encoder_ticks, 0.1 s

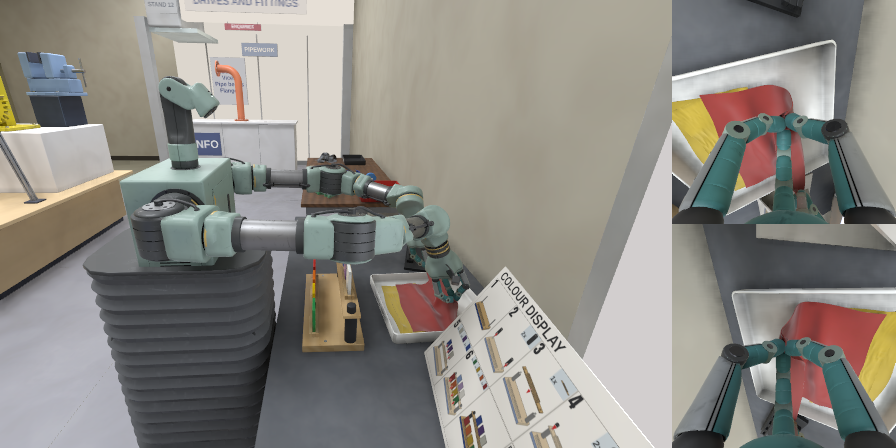R joints 91 11 -102 55 -122 77 58, 723 -97 103, 39 -2 -92, -79 52 -34, 0, tips 0 -7 144, 5 5 144, -9 4 143. L joints 88 11 -94 54 -127 82 43, 717 84 102, 36 -1 -93, 88 35 33, 3, tips 0 10 145, 4 -4 143, -11 -7 144. Torso joints 340. Base. Camera 332 -832 617, 8 93 -37, 100 -8 1
3082,2178,892,2677,656,2929,2705,0,0,-7,144,5,5,144,-9,4,143,3049,2170,978,2661,600,2985,2542,3,0,10,145,4,-4,143,-11,-7,144,340,0,0,2048

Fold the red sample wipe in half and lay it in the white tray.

3075,2188,890,2695,673,2944,2683,4,0,7,135,-12,-7,130,7,-4,131,3041,2173,971,2673,609,2998,2530,2,0,-5,137,-12,7,131,7,4,132,340,0,0,2048
